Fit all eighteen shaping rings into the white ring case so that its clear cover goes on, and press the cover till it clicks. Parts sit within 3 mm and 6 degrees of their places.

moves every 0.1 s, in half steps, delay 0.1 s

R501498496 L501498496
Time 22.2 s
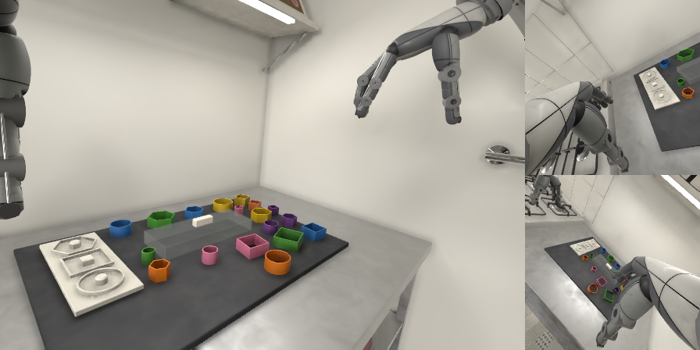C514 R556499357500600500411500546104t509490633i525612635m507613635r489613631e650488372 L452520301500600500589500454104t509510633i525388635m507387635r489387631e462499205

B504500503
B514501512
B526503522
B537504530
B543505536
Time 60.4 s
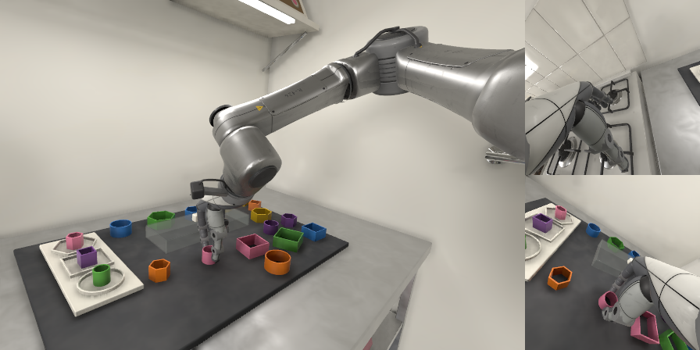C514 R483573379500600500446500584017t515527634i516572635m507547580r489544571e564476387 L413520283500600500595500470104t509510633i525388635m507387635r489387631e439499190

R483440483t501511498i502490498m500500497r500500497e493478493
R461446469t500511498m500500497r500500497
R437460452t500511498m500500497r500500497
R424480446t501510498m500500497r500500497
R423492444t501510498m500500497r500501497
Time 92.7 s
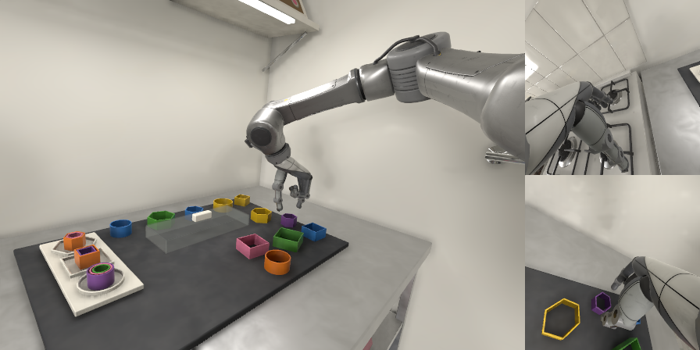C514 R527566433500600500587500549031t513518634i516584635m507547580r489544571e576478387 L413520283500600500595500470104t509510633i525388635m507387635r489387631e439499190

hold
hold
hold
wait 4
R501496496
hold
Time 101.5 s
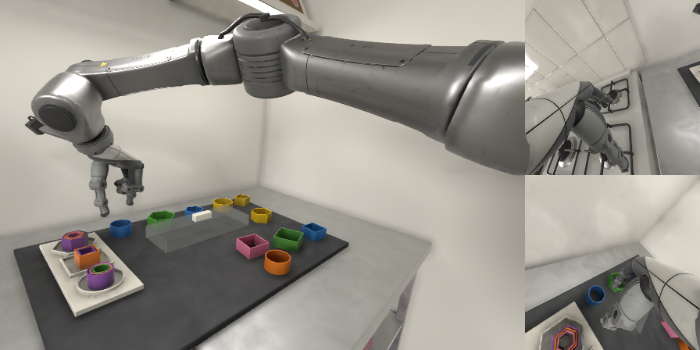C514 R431559395499600500531500595036t513515634i516586635m507547579r489544571e507482366 L413520283500600500595500470104t509510633i525388635m507387635r489387631e439499190

R564496574500510500500
R564496574500510500500
R564498574500510500500
R564500572500510498500
R561504568500508498500
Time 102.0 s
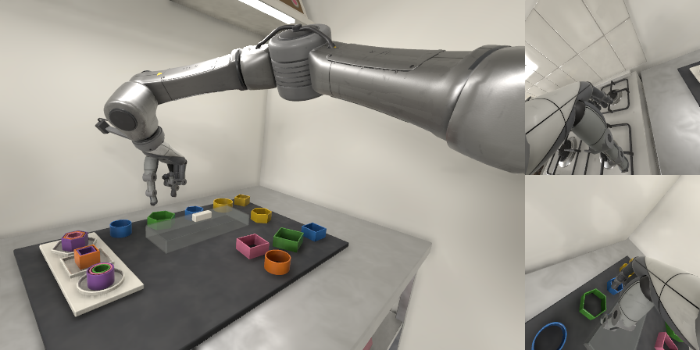C514 R448559416500600500539501592036t513514634i516586635m507547580r489544571e521482375 L413520283500600500595500470104t509510633i525388635m507387635r489387631e439499190

R552510560502508500500
R541518546
R529526530500504500500
R516522515
R506516503
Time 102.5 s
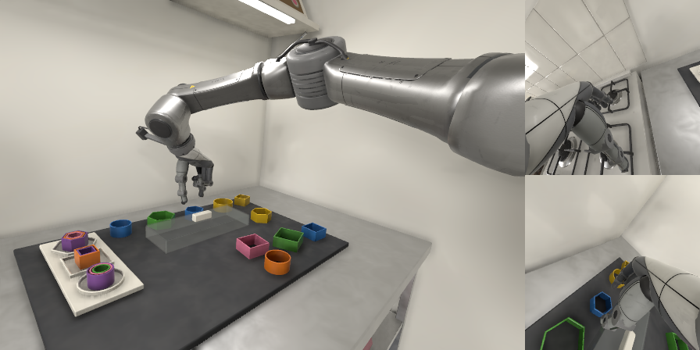C514 R461564431500600499545501589036t513514634i516586635m507547580r489544571e528485380 L413520283500600500595500470104t509510633i525388635m507387635r489387631e439499190

hold
R503500496
hold
hold
R503506496502500500500
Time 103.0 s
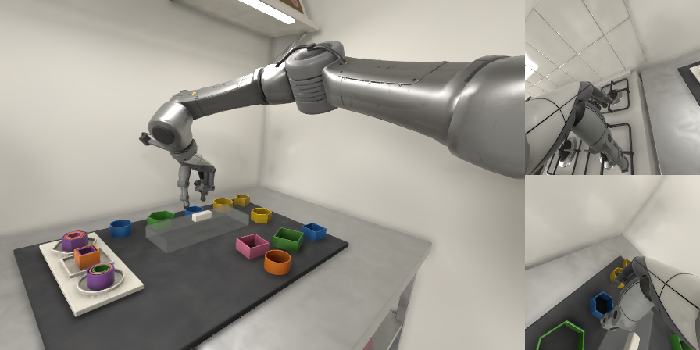C514 R462567432500600500546500589036t513514634i516586635m507547580r489544571e528487380 L413520283500600500595500470104t509510633i525388635m507387635r489387631e439499190

R503516494
R503524494
R503524496t500501500i500498500
R500518498t501505500i500495500
R500512498t501508500
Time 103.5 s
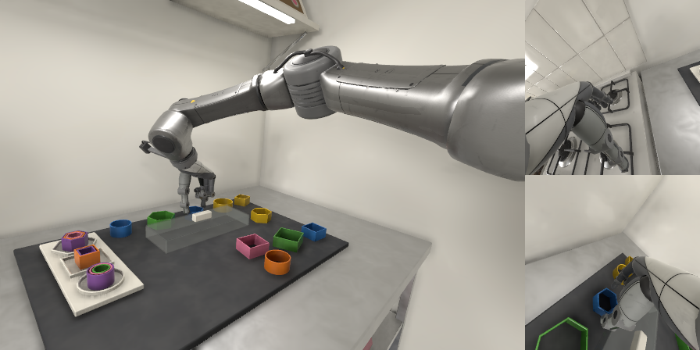C514 R462572432500600500546500589036t513515634i516586635m507547580r489544571e527489381 L413520283500600500595500470104t509510633i525388635m507387635r489387631e439499190

Rt502508500i500495500
Rt501503500i500495500
R503496496t500498500i500499500
R503494496t500503499i500495499m500500499
R501484496t501509498i501492498m500500497r500500497e491496494
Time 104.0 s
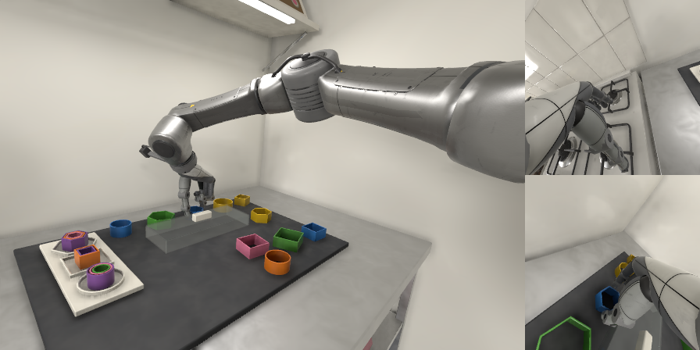C514 R462574432500600500546500589028t514520634i516580636m507547580r489544571e527490381 L413520283500600500595500470104t509510633i525388635m507387635r489387631e439499190

R501470496t501512498i501490498m500500496e491488494
R497448491500498500500t501511498r500500497
R489430482t501511498i501489498m500500497r500500497
R473432459500496500500t501511498m500500497r500500497
R454446439500492500500t501511498m500500497r500500497
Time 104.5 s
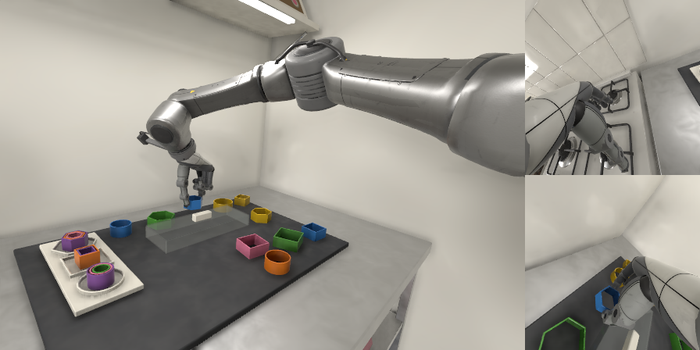C514 R460562429500600500544500590025t514522634i517579635m507547575r489544566e527482379 L413520283500600500595500470104t509510633i525388635m507387635r489387631e439499190

R442468427500490500500t500511498m500500497r500501497
R437488420500490498500t500511498m500500497r500501497
R437496420500490498500t500511498m500500497r500501497
R437496420500490500500t500511498m500501497
R437496418500490502500t500511498r500501498
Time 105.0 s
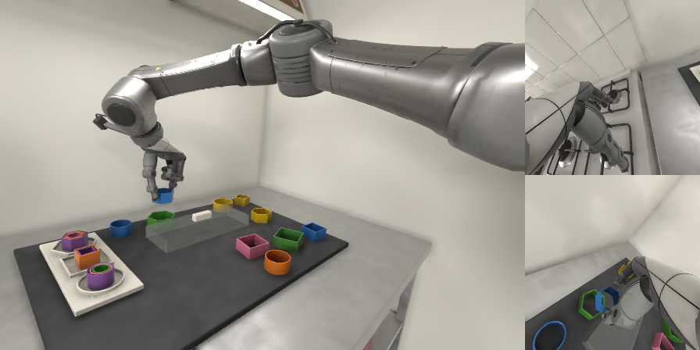C514 R443557409500600501536499593025t514522634i517579635m507547570r489545562e516480372 L413520283500600500595500470104t509510633i525388635m507387635r489387631e439499190

R437498418500490500500t500511498m500501498r500502499
R437498420500490500500t500511498m500501499
R439498420498490500500t500511498
R441502423500490500500t500511498
R447506430500490502500t500511498
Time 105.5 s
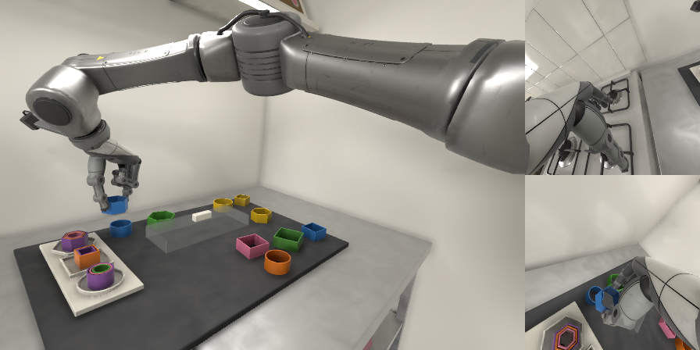C514 R425557387501600500527500596026t514522634i517579635m507549568r489547560e501483360 L413520283500600500595500470104t509510633i525388635m507387635r489387631e439499190

R459514444500492502500t500511498
R472522461t500511498
R486522477500498500500t500511498
R497516491t500511498
R503508496t500511498
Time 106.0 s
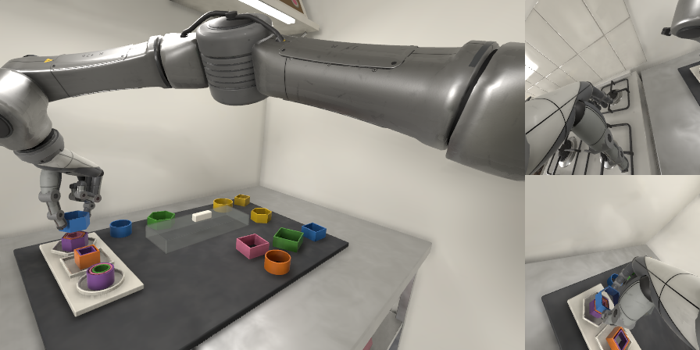C514 R416562377501600500522500597026t514522634i517579635m507549568r489547560e495487354 L413520283500600500595500470104t509510633i525388635m507387635r489387631e439499190

R502500498t500511498
Rt500511498
Rt500511498
R503498496t500511498
R505502497502500502500t500511498
R505506497501500504500t500511498
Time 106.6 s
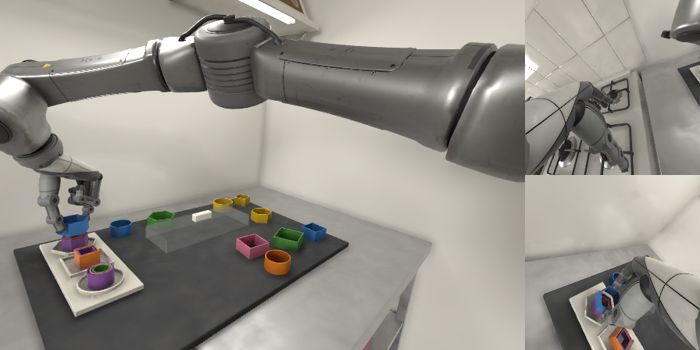C514 R416563376500600500522500598026t514522634i517579635m507549568r489547560e495487354 L413520283500600500595500470104t509510633i525388635m507387635r489387631e439499190

R505510497t500511498
R505514497t500511498
R502520498t500511498
R500522498502502500500t500511498
R500520498t500511498
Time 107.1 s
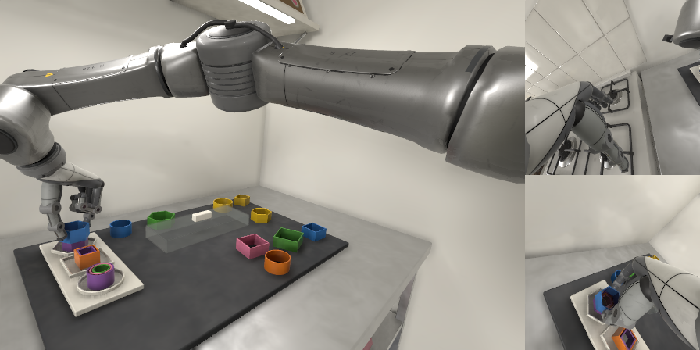C514 R416568376499600500522500597026t514522634i517579635m507549568r489547560e494490354 L413520283500600500595500470104t509510633i525388635m507387635r489387631e439499190

R503514496t500511498
R505506497t500511498
Rt500511498
Rt500511498
Rt500511498
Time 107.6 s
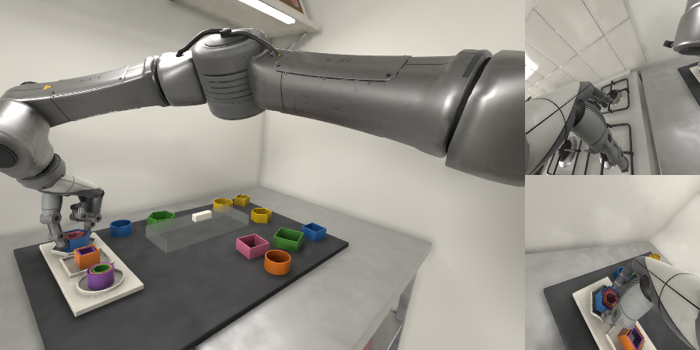C514 R416571376498600501523499597026t514522634i517579635m507549568r489547560e494491354 L413520283500600500595500470104t509510633i525388635m507387635r489387631e439499190

Rt500508499i501492499
R500498498t500503500i500497500
R502500498t500499500i500501500
hold
Rt500499500i500501500
hold
R502496498t499497500i500503500
R502488498t499495500i500506500m500499504r500499503
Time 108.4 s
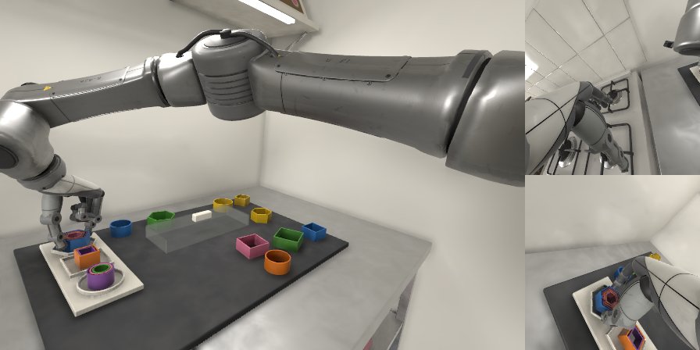C514 R416571376498600501523499597030t513520634i516582635m507549568r489547560e494491354 L413520283500600500595500470104t509510633i525388635m507387635r489387631e439499190

R502476498t499495500m500498507r500497506
R507464507m500498508r500497507
R512460522500502500500t500499500m500500507r500498507
R524472549498504500500m500500505
R534488571498506498500r500500503
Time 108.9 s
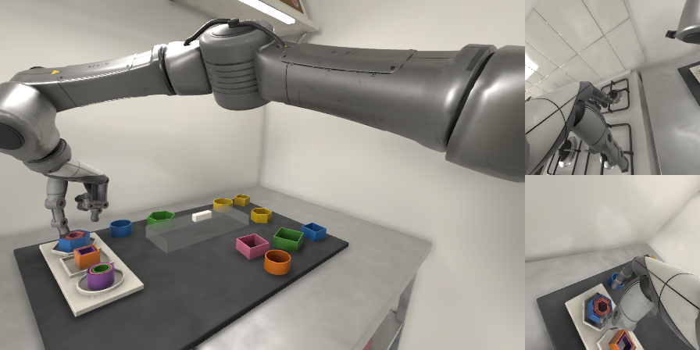C514 R418564380498600501524500597036t513515634i516587635m507547578r489543569e496488356 L413520283500600500595500470104t509510633i525388635m507387635r489387631e439499190

R536498575500508498500
R531504566500506500500m500500501
R526508551500504500500
R520510536
R511512518502502500500
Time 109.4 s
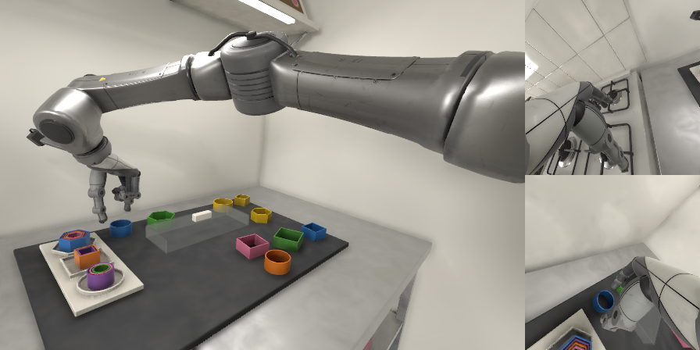C514 R426566399500600500529500596036t513515634i516587635m507547580r489544571e503490363 L413520283500600500595500470104t509510633i525388635m507387635r489387631e439499190

R505510505
R502504498
hold
hold
R505506497
